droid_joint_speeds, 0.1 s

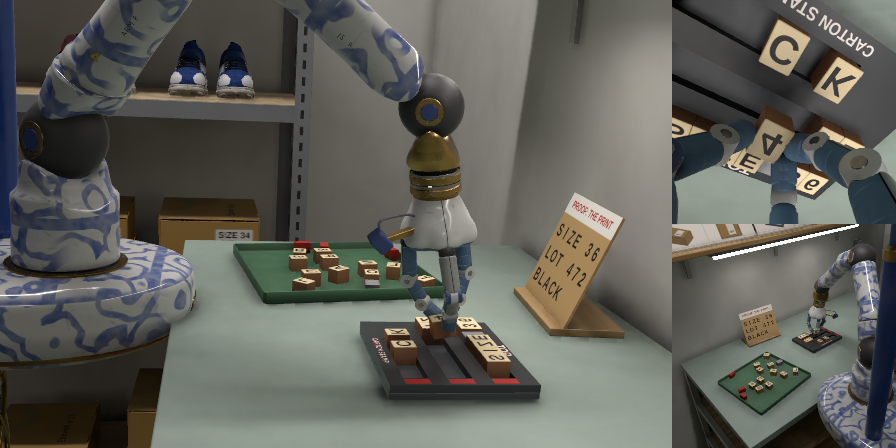R joints 41 35 22 99 -7 42 -107, 534 -181 65, 15 7 -99, 1 100 7, 15, tips 0 -30 146, 6 4 147, -8 4 146. Torso joints 537. Base. Camera 259 -1115 372, 14 97 -21, 99 -14 5

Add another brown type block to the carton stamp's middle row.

[-0.21, 0.18, -0.14, -0.11, -0.19, 0.05, 0.11, 1.00, 0.000, 0.000, 0.000, 0.000, 0.000, 0.000, 0.000, 0.000, 0.000, -0.001, 0.000, 0.000, 0.00]
